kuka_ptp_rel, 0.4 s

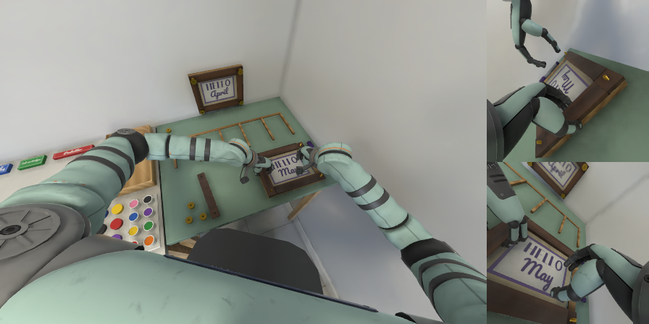R joints 30 33 -37 113 50 -95 68, 463 -124 89, 0 0 -100, 97 24 0, 44, tips 13 11 104, 18 67 105, 3 68 106. L joints 57 39 -79 99 57 -44 35, 429 11 28, 2 -3 -100, -51 86 -4, 27, tips 13 -20 104, 18 -59 105, 3 -60 105. Torso joints 300. Base. Head 12 53. Camera 101 15 615, 52 13 -84, 21 -98 -2

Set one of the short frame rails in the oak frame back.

R: GRIP(44.5)
L: GRIP(34.1)
L: SET_thumb({thumb_x -1.4, thumb_y 19.6, thumb_z 4.1})
L: SET_index({index_x 0.4, index_y -14.1, index_z 2.7})
L: SET_middle({middle_x -0.6, middle_y -8.7, middle_z 1.6})
